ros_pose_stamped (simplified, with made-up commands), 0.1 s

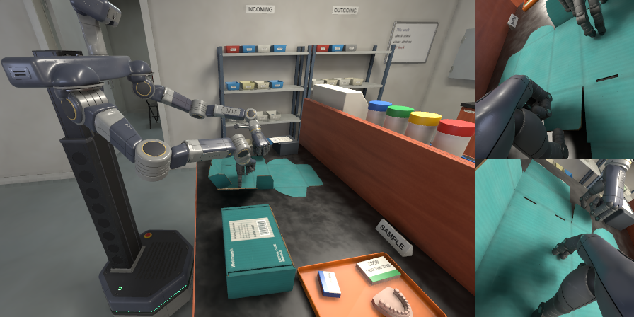R 564 -43 835, 1 2 -100, 22 98 2, 90, tips 16 -7 125, 24 97 126, 6 98 124, -10 41 63, -21 40 57. L 651 169 832, 2 -5 -100, -44 89 -6, 6, tips 15 -22 107, 21 -42 63, 6 -44 74, -10 -40 66, -21 -39 60. Base. Camera 567 -870 1337, -3 90 -44, 100 2 -2
right_pose: {position: {x: 0.5645, y: -0.0435, z: 0.8352}, orientation: {x: 0.110, y: 0.994, z: 0.009, w: 0.003}}
right_gripper: {position: 0.0899}
right_thumb: {thumb_x: 0.0156, thumb_y: -0.0073, thumb_z: 0.1246}
right_index: {index_x: 0.0239, index_y: 0.0970, index_z: 0.1260}
right_middle: {middle_x: 0.0065, middle_y: 0.0983, middle_z: 0.1240}
right_ring: {ring_x: -0.0100, ring_y: 0.0411, ring_z: 0.0633}
right_little: {little_x: -0.0210, little_y: 0.0397, little_z: 0.0571}
left_pose: {position: {x: 0.6514, y: 0.1691, z: 0.8320}, orientation: {x: -0.228, y: 0.973, z: -0.027, w: 0.006}}
left_gripper: {position: 0.0058}
left_thumb: {thumb_x: 0.0155, thumb_y: -0.0218, thumb_z: 0.1075}
left_index: {index_x: 0.0207, index_y: -0.0417, index_z: 0.0634}
left_middle: {middle_x: 0.0062, middle_y: -0.0437, middle_z: 0.0744}
left_ring: {ring_x: -0.0100, ring_y: -0.0401, ring_z: 0.0660}
left_little: {little_x: -0.0210, little_y: -0.0393, little_z: 0.0598}
base: {forward: 0.0000, left: 0.0000, turn_left: 0.000}

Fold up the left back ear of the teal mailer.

right_pose: {position: {x: 0.5625, y: -0.0468, z: 0.8180}, orientation: {x: 0.108, y: 0.994, z: 0.000, w: -0.003}}
right_gripper: {position: 0.0750}
right_thumb: {thumb_x: 0.0146, thumb_y: -0.0002, thumb_z: 0.1256}
right_index: {index_x: 0.0234, index_y: 0.0964, index_z: 0.1260}
right_middle: {middle_x: 0.0065, middle_y: 0.0968, middle_z: 0.1251}
right_ring: {ring_x: -0.0100, ring_y: 0.0411, ring_z: 0.0608}
right_little: {little_x: -0.0210, little_y: 0.0397, little_z: 0.0556}
left_pose: {position: {x: 0.6534, y: 0.1586, z: 0.8481}, orientation: {x: -0.227, y: 0.969, z: -0.099, w: 0.022}}
left_gripper: {position: 0.0039}
left_thumb: {thumb_x: 0.0168, thumb_y: -0.0242, thumb_z: 0.1062}
left_index: {index_x: 0.0208, index_y: -0.0417, index_z: 0.0634}
left_middle: {middle_x: 0.0062, middle_y: -0.0437, middle_z: 0.0745}
left_ring: {ring_x: -0.0104, ring_y: -0.0401, ring_z: 0.0664}
left_little: {little_x: -0.0206, little_y: -0.0394, little_z: 0.0598}
